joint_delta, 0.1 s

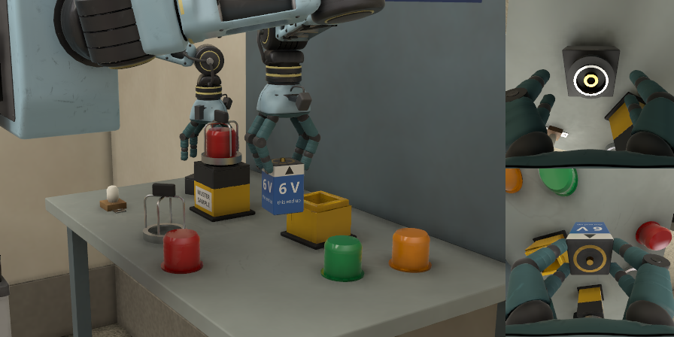R joints 103 32 -108 110 -83 76 85, 416 -79 172, -1 -1 -100, -99 16 1, 49, tips 19 -32 131, 19 33 131, -19 33 131, -19 -33 131. L joints 84 59 -101 82 -91 73 -38, 516 373 85, 0 0 -100, 48 -88 0, 98, tips 19 57 131, 19 -57 131, -19 -57 131, -19 58 131. Torso joints 779. Base. Camera -269 -1104 453, 51 83 -23, 85 -52 0

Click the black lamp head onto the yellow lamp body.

R477378532301532524362485t500528491i500457481m500458481r500542482 L499500500500500499500501t500500500i500499500m500499500r500499500 B500500500
